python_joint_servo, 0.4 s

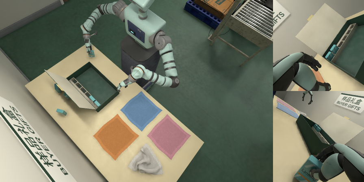R joints -1 58 -1 121 97 -57 -2, 401 -270 72, 9 30 -95, 75 61 26, 20, tips 12 23 104, 18 55 105, 3 56 105. L joints 37 63 -15 126 78 -92 65, 496 243 202, 17 -4 -99, -95 25 -17, 43, tips 13 -11 104, 18 -67 105, 3 -67 105. Torso joints 237. Base. Camera 832 601 1257, -34 -23 -91, -69 72 7
right.servo_j([-0.016, 1.019, -0.016, 2.118, 1.687, -1.003, -0.039])
right.gripper.move(0.020)
right.move_thumb(0.012, 0.023, 0.104)
right.move_index(0.018, 0.055, 0.105)
right.move_middle(0.003, 0.056, 0.105)
left.servo_j([0.645, 1.094, -0.267, 2.204, 1.359, -1.606, 1.126])
left.gripper.move(0.043)
left.move_thumb(0.013, -0.011, 0.104)
left.move_index(0.018, -0.067, 0.105)
left.move_middle(0.003, -0.067, 0.105)
torso.move(0.237)
base.move(0.000, 0.000, 0.000)

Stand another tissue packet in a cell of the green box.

right.servo_j([0.030, 1.091, 0.026, 2.186, 1.692, -1.040, 0.133])
right.gripper.move(0.005)
right.move_thumb(0.013, 0.030, 0.103)
right.move_index(0.018, 0.051, 0.104)
right.move_middle(0.003, 0.054, 0.104)
left.servo_j([0.643, 1.092, -0.268, 2.202, 1.356, -1.604, 1.124])
left.move_middle(0.003, -0.068, 0.106)
torso.move(0.238)
